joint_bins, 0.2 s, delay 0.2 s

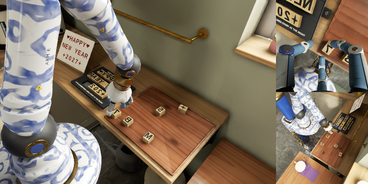R joints 10 13 8 138 35 33 65, 369 77 55, 3 34 -94, -11 -93 -34, 48, tips 0 -32 147, 27 16 146, -28 16 147. Torso joints 584. Base. Camera 20 -359 605, 57 51 -65, 69 -72 4

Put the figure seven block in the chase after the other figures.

128 130 128 128 129 126 126 84 128 129 128 127 127 128 129 128 128 128 128 128 128
